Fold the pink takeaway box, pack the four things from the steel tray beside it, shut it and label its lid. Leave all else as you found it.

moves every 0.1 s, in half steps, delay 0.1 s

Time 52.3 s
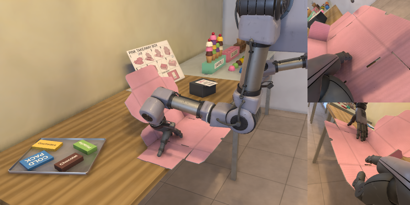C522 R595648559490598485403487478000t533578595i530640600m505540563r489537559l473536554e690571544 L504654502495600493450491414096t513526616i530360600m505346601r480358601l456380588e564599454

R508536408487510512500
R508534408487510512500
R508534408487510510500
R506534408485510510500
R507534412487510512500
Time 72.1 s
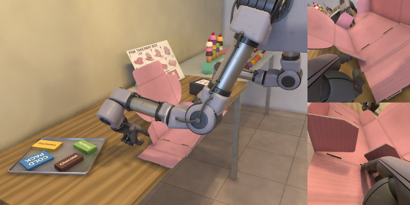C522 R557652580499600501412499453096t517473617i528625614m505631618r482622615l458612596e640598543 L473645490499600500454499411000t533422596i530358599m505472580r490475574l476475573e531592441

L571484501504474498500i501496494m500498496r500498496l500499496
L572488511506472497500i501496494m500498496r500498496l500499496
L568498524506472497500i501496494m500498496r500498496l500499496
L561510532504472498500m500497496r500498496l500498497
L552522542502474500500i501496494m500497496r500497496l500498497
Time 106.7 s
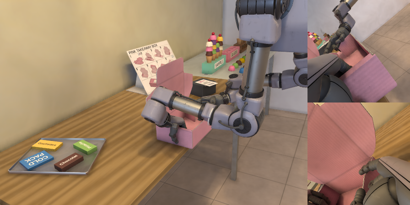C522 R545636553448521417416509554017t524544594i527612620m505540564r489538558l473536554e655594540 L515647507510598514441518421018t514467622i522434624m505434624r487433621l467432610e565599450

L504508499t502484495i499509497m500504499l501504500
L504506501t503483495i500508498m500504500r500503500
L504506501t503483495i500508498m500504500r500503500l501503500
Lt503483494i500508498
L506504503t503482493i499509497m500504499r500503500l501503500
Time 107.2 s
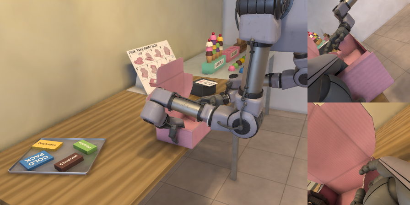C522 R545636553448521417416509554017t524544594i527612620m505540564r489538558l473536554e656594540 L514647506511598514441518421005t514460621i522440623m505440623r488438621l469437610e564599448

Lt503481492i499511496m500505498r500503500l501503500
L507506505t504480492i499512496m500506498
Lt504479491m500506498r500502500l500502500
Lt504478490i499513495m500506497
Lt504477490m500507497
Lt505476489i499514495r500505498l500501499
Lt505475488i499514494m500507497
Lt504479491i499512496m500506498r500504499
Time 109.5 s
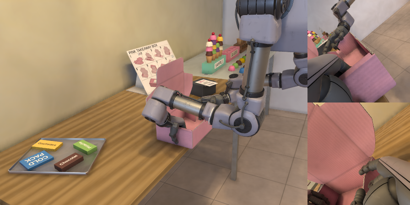C522 R546636553448521417417510554017t524544594i527612621m505540564r489538558l473536554e656594540 L515647507509599513441516421017t514468622i522435624m505436624r488437621l468436610e566599450

L504506501502500498500t503486497i499507499m500503500r500502500
L502504498503502496500t504471488i499515495m500508497
L499506496t505466484i499517494m500509497
L502504498504500498500i499512495m500506498
Lt504473487i499514495m500506499r500503500l501502500
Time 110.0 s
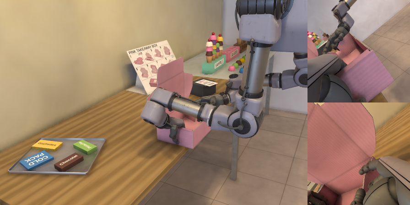C522 R545636553448521417417510554018t524544594i527613620m505540564r489538558l473536554e656594540 L515648506511598514441518421004t515460621i522441623m505441623r488439621l469438609e564599449

L501500504m500507498l501503500
L501500504t504473486i499516494r500503500l501504500
Lt504472486i499517494m500508497r500503500
Ll500503499
Lr500505498l500503499
hold
Lt504471485i499516493m500508496r500505498l500501500
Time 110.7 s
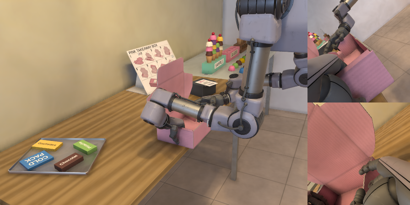C522 R546636553449521417417510554018t524544594i527612620m505540564r489538558l473536554e656594540 L515648506511598515441519421003t515460622i521442624m505442624r488443621l470442609e564599448

L500502502
R501508496 L498502496
R498508488 L496502488
R494508483 L493502481500498500500
R493508479497498494500 L493502475
R495508480 L493502475t503473486i499518492m500510495l500503499
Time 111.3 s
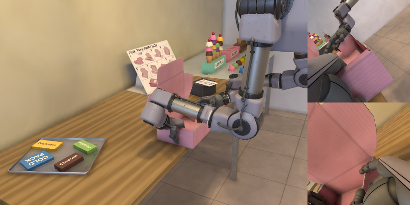C522 R545636552449522417417510554018t524544594i527614620m505540564r489538558l473536554e654595537 L515648505512598515441519421003t514459622i522440625m505441624r488442622l469440610e563600445

R498508486496498497500
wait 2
Ll500502500
Lt502481491i499513495m500507497r500504498l500501500
Lt501494498i500504499m500502499r500501500
L499500492t500501500i500499500m500499500r500499500l500500499
Ll500499500
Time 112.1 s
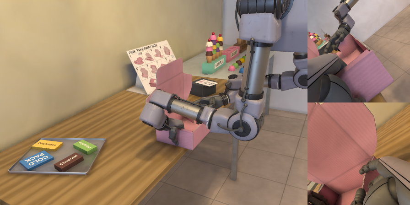C522 R544636550449521417416510554018t524544594i527614620m505540564r489538558l473536554e654595537 L514648504511598515441519421005t514460622i522440625m505440624r488441622l469440610e563600444

Lt500501500r500499500
Li500500499m500500499l500499500
Lt500503500i500498500m500497500r500497500l499497500
Lt500510501i501492500m500492500r499491499l498491500
Lt500514502i501488501m500487501r499490499l498491500
Lt501513502i501488500m500488500r499492499l498492500
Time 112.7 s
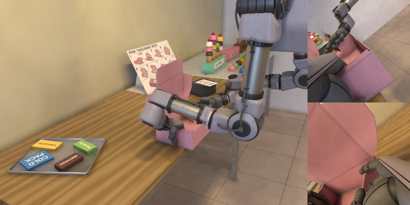C522 R544636550449521417416510554018t524544594i527614620m505540564r489538558l473536554e654595537 L514648503511598515441519421015t514464622i522434625m505435624r488436622l468435610e563600444

Li501491500m500493500l499495500
Li500497500m500500501r500499500l500498500
Lt500502500i500503500m500504501
L500498498i499506500l500501500
L502474500502498500500m500504500r500502500
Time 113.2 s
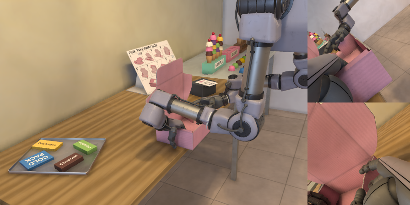C522 R544636550449521417416510554018t524544594i527614620m505540564r489538558l473536554e654595537 L514648503511598515442519421038t515477624i523423625m505425626r487427622l466427610e563600443

L502440502506498497500i500504500
L502418504507500495500
L503414506509500493500i500503500m500502499
L503430506513498490500
L504450503518498486500i500501500m500500499
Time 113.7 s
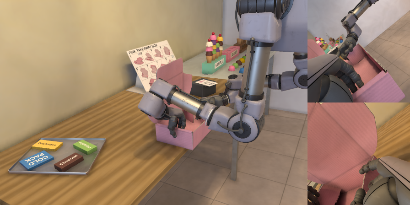C522 R544636550449521417416510554018t524544594i527614620m505540564r489538558l473536554e654595537 L515633504514597520443524422034t515478624i523429625m505429626r487429622l467428610e562600441

L508472503524500481500i500499500m500499500
L512486502529500478500
L512494502533498476500
L512498502533498476500
L510502503529498478500
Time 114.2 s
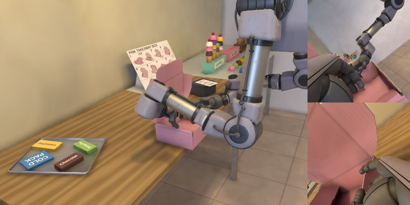C522 R544636550449521417416510554019t524544594i527614620m505540564r489538558l473536554e654595537 L517625506528587540449549429034t515478624i523429625m505429625r487429622l467428610e557598429

L508508503524498483500
L506518501515498490500
L502528500
L502536498
L502538498t500507502
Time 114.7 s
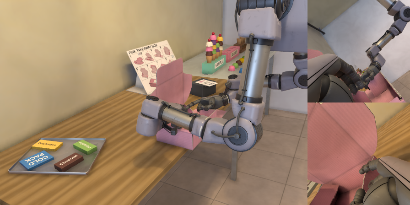C522 R544636550449521417416510554018t524544595i527614620m505540564r489538558l473536554e654595537 L519627508538574555458567439028t515471623i523428625m505429625r487429622l467428610e555597425

L504534498t499514503
Lt498521504
L508522501t497528505
Lt497532505
Lt497536504
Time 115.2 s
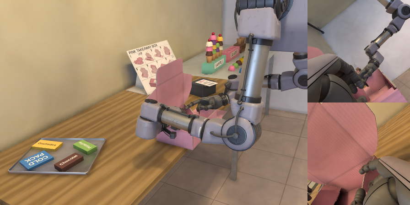C522 R544636550449521417416510554018t524544594i527614620m505540564r489538558l473536554e654595537 L518630507537575555457566438016t517460621i523428625m505429625r487429622l467428610e555597426

Lt496538503
Lt496541502
L508524497t495543501
Lt495545501
hold
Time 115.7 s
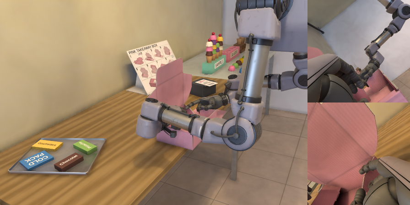C522 R544636550449521417416510554018t524544594i527614620m505540564r489538558l473536554e654595537 L519629508537575555457566438021t518464622i523428625m505429625r487429622l467428610e555597426

Lt495543500
Lt495543500
hold
Lt494542499
Lt494541499
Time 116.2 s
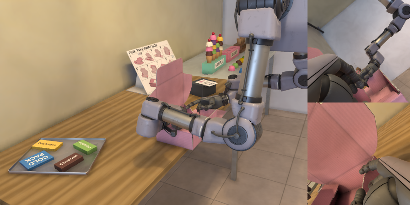C522 R544636550449521417416510554018t524544594i527614620m505540564r489538558l473536554e654595537 L519629508537575555457566438024t517468624i523428625m505429625r487429622l467428610e555597426

Lt494540499
Lt495539499
R508510503 L503522494502502498500t495542498i500496500m500496500r500496500l499496500
R516514516497502494500 L505500495t495545497i501493500m500492500r499492500l498493500
R517516522500502500500 L503480494t496548497i501490500m500490500r499489500l498492500
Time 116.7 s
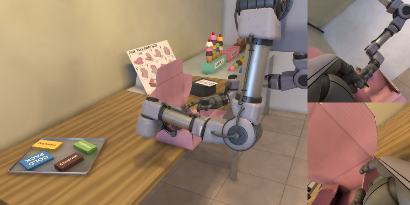C522 R544636551449521417416509554018t524544594i527613620m505540564r489538558l473536554e654595538 L519628508537575555457566438028t517470623i523426625m505426625r487427622l466425610e555598425

R510516515508500513500 L496468488502500498500t497544496i501490500m500490500r499489500l498492500
R501514506510500517500m500499499 L481468478502498498500t499533495m500493500l499495500
L470480470504496498500t500522496l499496500
Ri500501499 L465494466505494495500t500508497
Ri500499500 L467502460505496495500t501492501
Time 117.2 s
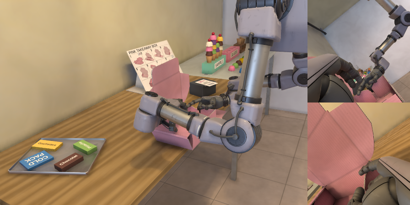C522 R545637554446522418416498555016t527545594i527611621m505540564r489538558l473536554e655595542 L517621505537574556459568439080t514510621i524415625m505415625r486414622l464416610e552596420

R504510498498500500500 L466508456506498497500t500484503
L470512455506500497500t500485503
L477512463
L487508477t500495501
hold
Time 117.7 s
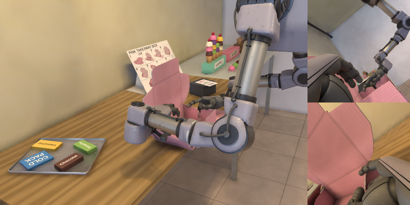C522 R545637554446521418416498555016t527545594i526610621m505540563r489538558l473536554e655595542 L509623495539570560462572441064t515494624i524415625m505415625r486414622l464415610e544591410

hold
hold
hold
hold
Rm500501501 L502502502
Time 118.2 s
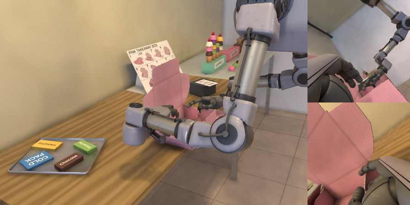C522 R545637554446521418416498555015t527545594i526610621m505540563r489538558l473536554e655595542 L508623494539570560462572441062t515492625i524415625m505415625r486414622l464415610e544591410

Rm500502502
Rm500502503
hold
hold
R501510494m500499501 L504522503502500500500t500498500i500503500m500503500r500503500l500502500
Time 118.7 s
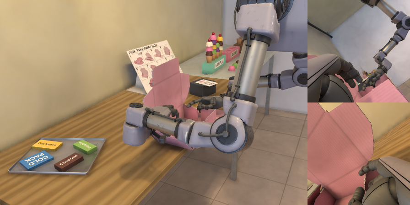C522 R545637554446521419416498555016t527545594i526610621m505541565r489538558l473536554e655595542 L508623495539570560462572441062t515492625i524415625m505415625r486414622l464415610e544591410

R498510488 L505544507504500498500t500496500i500505500m500505500r500505500l501504500
R496510486 L507552511504500498500
R496510484 L510546513502500498500t500496500
R496510484 L512530517494500503500t500495500i500503500r500504500l501504500
Rm500500497 L519512526487500508500t500493500i500504500m500502500r500501500l500501500
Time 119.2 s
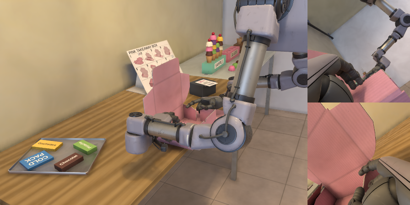C522 R544637552446521418416498555016t527545593i526610621m505541566r489538558l473536554e653595540 L510633498540568562463573443053t515488625i523420625m505419625r486419622l465419610e546594418

Rm500500498 L520498528480500515500t500499500i500499500m500501500
L520494528472500518500t500502500i500498500
L520494528470500520500m500499500
L519496526470500520500t500502500
R501510492498502496500 L517502522470500520500t500501500
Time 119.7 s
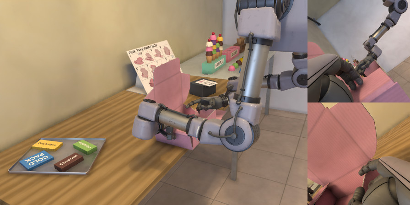C522 R544637552447521418416499554016t527545593i526610621m505541564r489538558l473536554e653595540 L514633504531583547455556431052t515487625i523420625m505420625r486420622l465420610e554597424

R501510492495502493500 L512510519468500520500
L512520515468500520500
L509526511472500518500
L507520505481500511500t500499500
R504510498498500498500 Lt500498500
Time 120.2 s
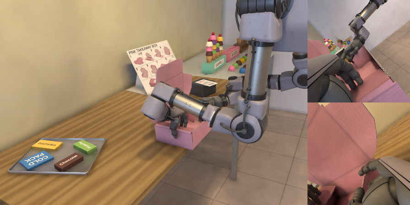C522 R543637551447522418416502555016t526544594i526610621m505541564r489538558l473536554e653595538 L517637508515596524448528419054t515488624i523420625m505419625r486420622l465420610e565600442

R504510498 Lm500501500
L502502500
hold
Ll500499500
L502508500498506502500t501483498i499508499m500504499r500504500l500502500
